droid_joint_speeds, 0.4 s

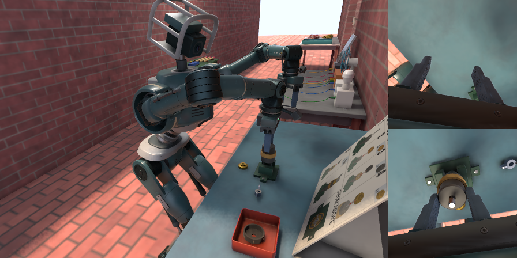R joints 117 21 -110 102 -66 77 -112, 414 -43 116, -1 0 -100, 10 -99 0, 45. L joints 126 56 -108 111 -67 94 -75, 405 245 188, 1 -1 -100, 79 -61 1, 69. Torso joints 261. Base. Camera 619 -831 544, -50 76 -41, 85 53 -5

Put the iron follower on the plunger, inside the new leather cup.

[-0.04, 0.00, -0.03, 0.02, -0.04, -0.05, 0.01, 0.68, 0.00, 0.00, 0.00, 0.00, 0.00, 0.00, 0.00, 0.37, 0.000, 0.000, 0.000, 0.000]
